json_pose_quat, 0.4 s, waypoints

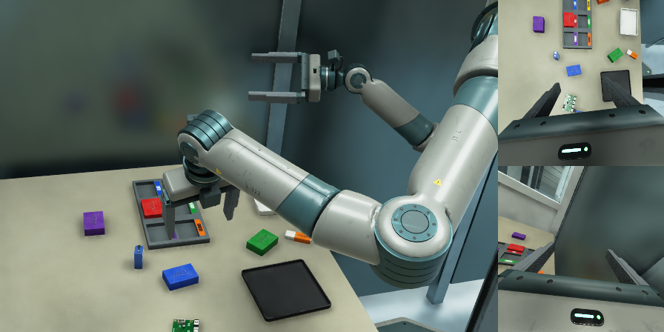R 629 -34 269, 93 34 -10, 35 -87 33, 128. L 505 501 212, 18 -34 -92, -67 -73 14, 105. Camera 98 1354 945, 30 -79 -54, -91 -40 9
{"right": {"position": [0.629, -0.034, 0.269], "rotation": [0.003, -0.697, -0.251, -0.671], "gripper": 0.128}, "left": {"position": [0.505, 0.501, 0.212], "rotation": [0.133, 0.918, -0.343, 0.147], "gripper": 0.105}}

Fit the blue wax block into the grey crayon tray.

{"right": {"position": [0.629, -0.035, 0.270], "rotation": [0.003, -0.697, -0.251, -0.672]}, "left": {"position": [0.563, 0.463, 0.151], "rotation": [0.010, 0.935, -0.350, -0.051], "gripper": 0.098}}
